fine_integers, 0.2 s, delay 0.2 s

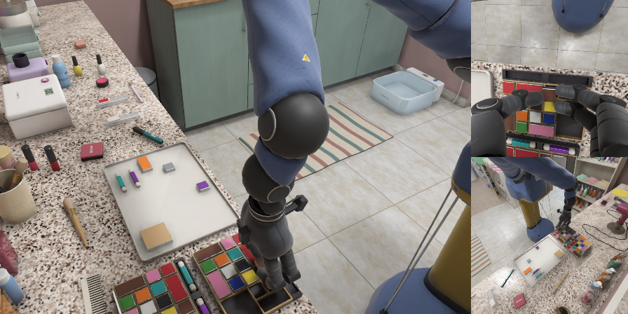R 627 -340 37, -11 -8 -99, 23 97 -10, 18, tips 0 -22 159, 15 19 160, -15 19 161. Base. Camera 967 -55 667, -53 -56 -64, -73 68 0
62683,-33977,3669,-3616,-30202,1397,1850,0,-2184,15869,1517,1923,15992,-1517,1908,16051,0,0,0

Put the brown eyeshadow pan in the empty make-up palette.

62722,-33784,3306,-3598,-30235,1306,372,0,-1510,15538,1517,1421,15776,-1517,1307,15723,4,8,2
